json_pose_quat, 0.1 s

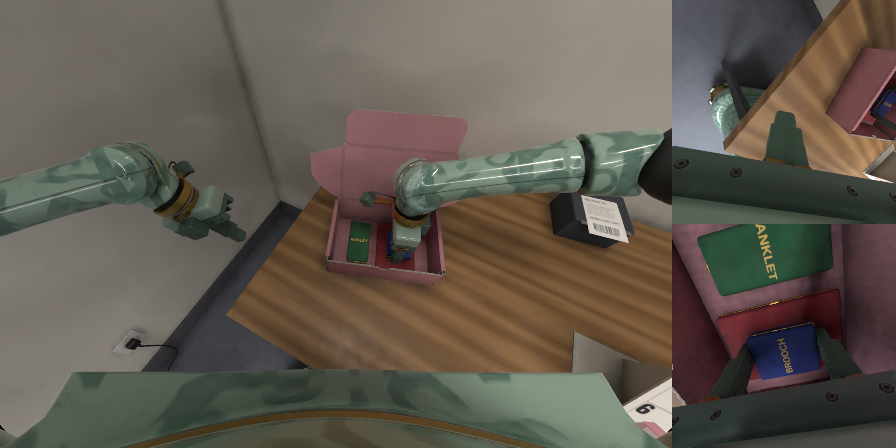R 418 -141 833, 1 -1 -100, 99 -14 1, 68. L 396 201 911, 4 -43 -90, 6 -90 43, 0. Base. Head 0 57. Camera 137 0 1357, 54 0 -84, 0 -100 0
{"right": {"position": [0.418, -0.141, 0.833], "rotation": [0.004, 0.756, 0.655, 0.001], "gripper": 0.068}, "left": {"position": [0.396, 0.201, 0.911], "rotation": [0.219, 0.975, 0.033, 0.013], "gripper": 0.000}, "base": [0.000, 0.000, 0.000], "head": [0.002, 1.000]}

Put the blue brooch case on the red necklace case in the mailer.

{"right": {"position": [0.418, -0.141, 0.831], "gripper": 0.055}, "head": [0.004, 1.000]}
